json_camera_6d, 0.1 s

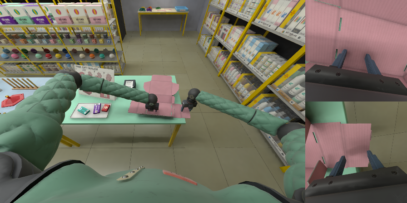R 301 77 918, -4 64 77, 100 -3 8, 65. L -1 81 943, 3 46 89, 99 10 -8, 56. Base. Head 6 50. Camera 794, 0 -64 -77
{"right": {"position": [0.301, 0.077, 0.918], "rotation": [-0.077, -0.771, 0.632, 0.996, -0.033, 0.082], "gripper": 0.065}, "left": {"position": [-0.001, 0.081, 0.943], "rotation": [0.123, -0.881, 0.456, 0.992, 0.097, -0.081], "gripper": 0.056}, "base": [0.000, 0.000, 0.000], "head": [0.103, 0.871]}

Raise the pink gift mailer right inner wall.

{"right": {"position": [0.300, 0.078, 0.918], "rotation": [-0.080, -0.768, 0.635, 0.996, -0.034, 0.084], "gripper": 0.065}, "left": {"position": [0.000, 0.088, 0.951], "rotation": [0.130, -0.880, 0.456, 0.991, 0.100, -0.088], "gripper": 0.056}, "base": [0.000, 0.000, 0.000], "head": [0.103, 0.871]}
